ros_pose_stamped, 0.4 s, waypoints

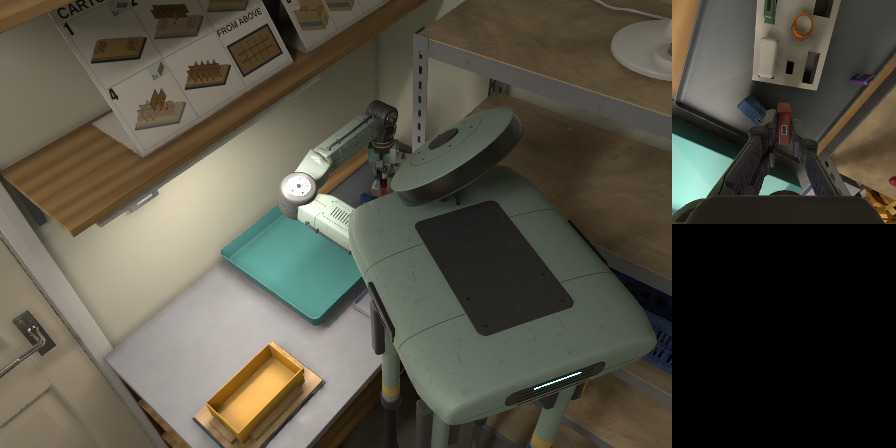R 684 -71 117, -1 0 -100, -48 -88 1, 16. Base. Camera -563 380 1300, 68 -15 -71, -30 -95 -9
pose: {position: {x: 0.6843, y: -0.0710, z: 0.1166}, orientation: {x: 0.969, y: -0.249, z: -0.005, w: 0.002}}
gripper: {position: 0.0163}
base: {forward: 0.0000, left: 0.0000, turn_left: 0.000}

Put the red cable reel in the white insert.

pose: {position: {x: 0.7248, y: -0.1427, z: 0.1112}, orientation: {x: 0.945, y: -0.328, z: 0.001, w: -0.003}}
gripper: {position: 0.0114}
base: {forward: -0.0001, left: 0.0000, turn_left: 0.000}
